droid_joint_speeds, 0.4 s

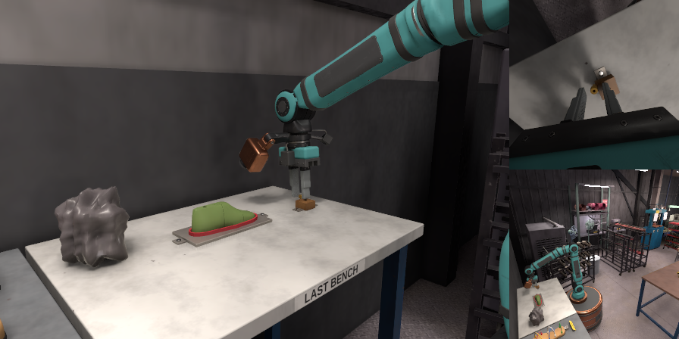R joints -15 -2 116 0 72 -85, 569 134 32, -10 -3 -99, -98 -17 10, 30. Camera -236 592 287, 91 -37 -20, -38 -93 -1

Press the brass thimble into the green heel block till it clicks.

[0.00, 0.00, 0.00, 0.00, 0.00, 0.00, 1.00]
